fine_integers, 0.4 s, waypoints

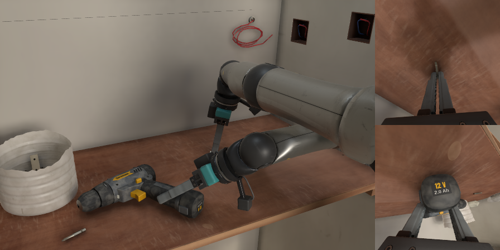R 414 338 799, 55 57 -61, -52 81 27, 45. L 595 123 784, 13 12 -98, -80 59 -4, 4. Camera -211 594 1251, 83 -40 -39, -43 -90 0
41400,33795,79874,-5073,22471,6166,4538,59534,12290,78363,-13396,26479,635,436

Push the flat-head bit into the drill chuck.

41378,33818,79878,-5114,22528,6192,3569,59177,12832,79915,-13581,26399,657,0
